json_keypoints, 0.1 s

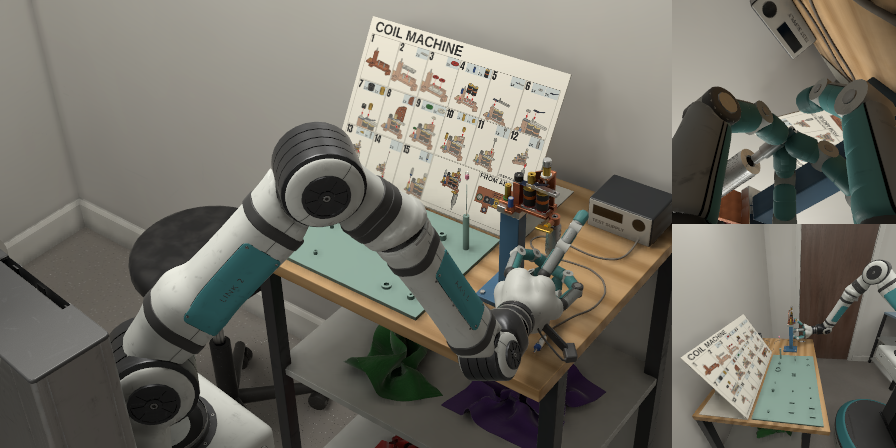R 684 -182 81, 96 27 -9, -27 96 5, 4, tips 0 -9 131, 28 -9 147, 5 7 131, -7 10 132, -112 -36 130. Base. Camera -444 -944 1162, 54 60 -59, 71 -70 -6
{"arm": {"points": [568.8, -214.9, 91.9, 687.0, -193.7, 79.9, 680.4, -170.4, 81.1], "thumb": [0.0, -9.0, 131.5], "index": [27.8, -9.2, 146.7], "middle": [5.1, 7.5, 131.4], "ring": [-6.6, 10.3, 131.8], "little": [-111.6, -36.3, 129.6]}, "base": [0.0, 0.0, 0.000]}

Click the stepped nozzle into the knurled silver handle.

{"arm": {"points": [569.4, -214.6, 96.9, 686.5, -191.0, 81.4, 681.1, -171.8, 83.0], "thumb": [0.0, 1.5, 121.2], "index": [27.5, -9.0, 146.5], "middle": [3.0, 4.4, 129.3], "ring": [-1.6, 1.7, 124.6], "little": [-111.8, -36.4, 129.4]}, "base": [0.2, 0.0, 0.000]}
